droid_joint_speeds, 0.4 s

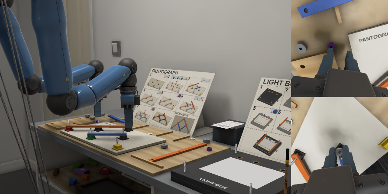R joints -8 -1 114 0 -112 52, 414 -169 915, 0 0 -100, -70 -72 0, 17. L joints -5 10 96 0 -106 -22, 492 176 892, 0 -1 -100, -46 -89 1, 28. Torso joints 752. Base. Camera -429 -1256 1248, 64 75 -16, 76 -65 -1

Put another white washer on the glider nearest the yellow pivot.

[-0.13, -0.08, 0.10, 0.00, -0.01, 0.13, 1.00, 0.10, 0.04, -0.10, 0.00, 0.06, -0.21, 0.70, 0.000, 0.000, 0.000, 0.000]
